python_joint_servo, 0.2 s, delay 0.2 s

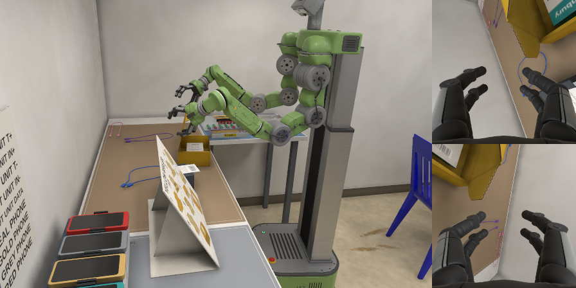R joints 19 -8 66 68 75 -103 -7, 637 -210 1041, 69 48 -54, 47 28 84, 62, tips 19 -39 147, 18 39 147, -18 39 147, -18 -39 147. L joints 18 -6 61 74 75 -105 -3, 634 206 1040, 69 -47 -55, -48 27 -83, 62, tips 19 39 147, 18 -39 147, -18 -39 147, -18 39 147. Torso joints 668. Base. Camera 534 1557 1464, -5 -93 -35, -100 4 3
right.servo_j([0.335, -0.145, 1.158, 1.184, 1.316, -1.802, -0.117])
right.gripper.move(0.062)
right.move_thumb(0.019, -0.039, 0.147)
right.move_index(0.018, 0.039, 0.147)
right.move_middle(-0.018, 0.039, 0.147)
right.move_ring(-0.018, -0.039, 0.147)
left.servo_j([0.321, -0.112, 1.067, 1.285, 1.308, -1.837, -0.052])
left.gripper.move(0.062)
left.move_thumb(0.019, 0.039, 0.147)
left.move_index(0.018, -0.039, 0.147)
left.move_middle(-0.018, -0.039, 0.147)
left.move_ring(-0.018, 0.039, 0.147)
torso.move(0.668)
base.move(0.000, 0.000, 0.000)

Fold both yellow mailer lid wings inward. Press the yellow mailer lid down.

right.servo_j([0.264, -0.011, 1.042, 1.093, 1.136, -1.646, -0.189])
right.move_ring(-0.018, -0.038, 0.147)
left.servo_j([0.252, 0.015, 0.955, 1.192, 1.128, -1.680, -0.131])
left.move_index(0.018, -0.038, 0.147)
left.move_middle(-0.018, -0.038, 0.147)
left.move_ring(-0.018, 0.038, 0.147)
